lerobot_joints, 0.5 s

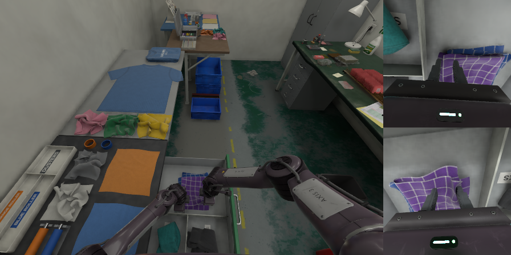R joints 54 9 -125 54 -32 -12 54, 420 -79 691, 11 5 -99, -99 4 -10, 43. L joints 6 5 -38 60 -11 -54 -44, 390 50 689, 10 -6 -99, 99 -3 11, 26. Torso joints 882. Base. Head 0 49. Camera 134 0 1590, 66 0 -75, 0 -100 0
{"right_j1.pos": 53.8, "right_j2.pos": 8.5, "right_j3.pos": -124.6, "right_j4.pos": 54.0, "right_j5.pos": -32.3, "right_j6.pos": -12.5, "right_j7.pos": 53.9, "right_grip.pos": 39, "left_j1.pos": 5.9, "left_j2.pos": 5.2, "left_j3.pos": -38.0, "left_j4.pos": 60.1, "left_j5.pos": -11.2, "left_j6.pos": -54.1, "left_j7.pos": -44.5, "left_grip.pos": 23, "t1.pos": 881.8, "forward.pos": 0.0, "left.pos": 0.0, "turn_left.pos": 0.0, "pan.pos": 0.1, "tilt.pos": 48.6}

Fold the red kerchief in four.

{"right_j1.pos": 54.0, "right_j2.pos": 9.6, "right_j3.pos": -124.6, "right_j4.pos": 56.6, "right_j5.pos": -32.2, "right_j6.pos": -14.1, "right_j7.pos": 54.4, "right_grip.pos": 40, "left_j1.pos": 5.2, "left_j2.pos": 5.6, "left_j3.pos": -38.0, "left_j4.pos": 61.6, "left_j5.pos": -11.2, "left_j6.pos": -54.8, "left_j7.pos": -44.3, "left_grip.pos": 23, "t1.pos": 881.8, "forward.pos": 0.1, "left.pos": -0.1, "turn_left.pos": 0.0, "pan.pos": 0.0, "tilt.pos": 48.6}
